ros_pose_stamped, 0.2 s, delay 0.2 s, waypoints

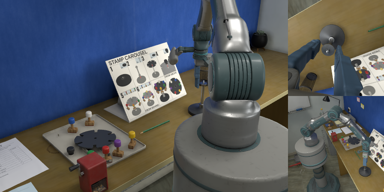R 529 -380 143, 0 0 -100, 55 83 0, 45. Base. Camera -465 636 755, 74 -52 -43, -58 -81 -1
pose: {position: {x: 0.5292, y: -0.3795, z: 0.1430}, orientation: {x: -0.290, y: -0.957, z: 0.002, w: 0.000}}
gripper: {position: 0.0449}
base: {forward: 0.0000, left: 0.0000, turn_left: 0.000}

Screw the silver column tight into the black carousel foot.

pose: {position: {x: 0.5084, y: -0.3777, z: 0.1426}, orientation: {x: 0.180, y: -0.984, z: -0.002, w: 0.003}}
base: {forward: 0.0011, left: 0.0008, turn_left: 0.000}
